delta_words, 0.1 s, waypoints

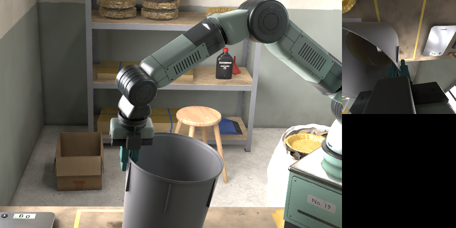R -82 603 1159, -9 97 20, -97 -4 -22, 12. Camera 865, 1 38 93, 100 -4 0

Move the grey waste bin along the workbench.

R left 5 down 5 near 6 cw 3 tipleft 1 close 12
